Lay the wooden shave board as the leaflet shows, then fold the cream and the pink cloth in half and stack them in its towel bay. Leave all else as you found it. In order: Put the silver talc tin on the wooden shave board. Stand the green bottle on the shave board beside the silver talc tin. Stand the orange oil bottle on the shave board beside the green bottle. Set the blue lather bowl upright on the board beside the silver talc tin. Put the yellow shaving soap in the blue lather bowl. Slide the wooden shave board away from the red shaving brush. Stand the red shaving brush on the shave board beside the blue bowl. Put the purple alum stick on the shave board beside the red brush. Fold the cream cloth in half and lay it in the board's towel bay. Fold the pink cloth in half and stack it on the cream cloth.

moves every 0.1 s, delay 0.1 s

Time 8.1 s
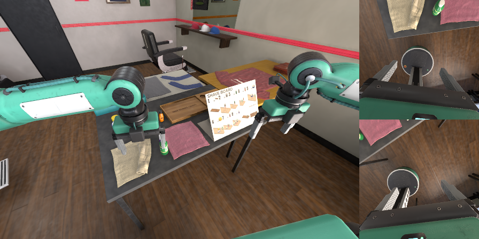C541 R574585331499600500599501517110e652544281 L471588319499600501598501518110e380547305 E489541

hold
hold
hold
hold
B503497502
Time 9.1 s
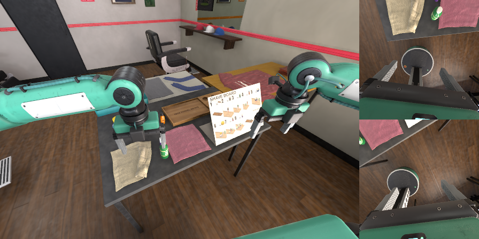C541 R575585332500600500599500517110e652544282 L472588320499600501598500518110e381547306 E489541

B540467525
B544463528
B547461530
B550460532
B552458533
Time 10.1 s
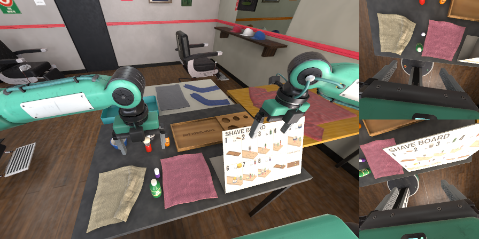C541 R574585331499600499599501517110e652544281 L471588319499600500598501518110e380547305 E489541

B542465527
B538469524
B532473521
B527477517
B520483513
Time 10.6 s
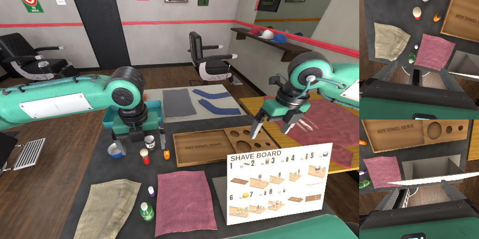C541 R574585331500600499599501517110e652544280 L471588318499600500598501518110e380547304 E489541

B514489509
B507494505
hold
hold
hold
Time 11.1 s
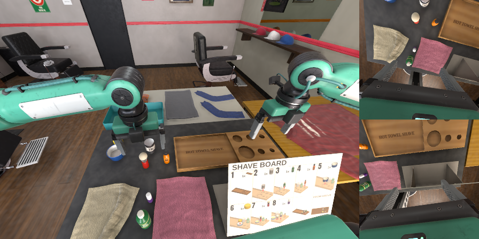C541 R574585331500600500599500517110e652544281 L472588319499600501598500518110e381547305 E489541

hold
hold
hold
hold
hold
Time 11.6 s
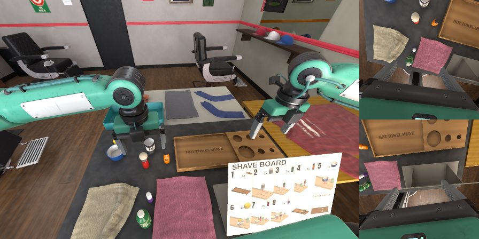C541 R575585331500600499599501517110e652544280 L472588319499600500598501518110e381547305 E489541

hold
R498499499500500500469
R492498502500501500500
R483498506500502500500
R471503511500504500500
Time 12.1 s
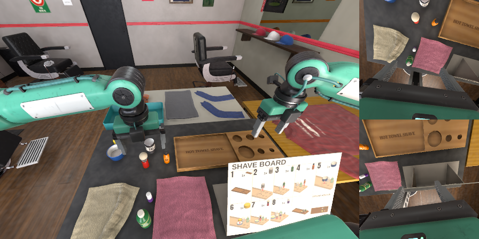C541 R571585333499600499599501516079e650541284 L472588319499600501598501518110e381547306 E489541

R462510514500506500500
R457514516501506500500
R456516517501506500500e468478540
R456518517500506500500e463480541
R456519517500506500500e461486540
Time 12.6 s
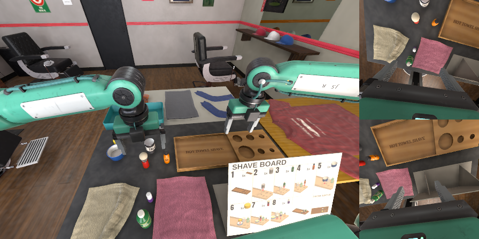C541 R548593342500600499600500505079e634530306 L472588319499600500598501518110e381547305 E489541

R456519517501507500500
R456519517501507500500
R456520518501506501500
R457520518501506501500e457501531
R457520517501507500500e455502529
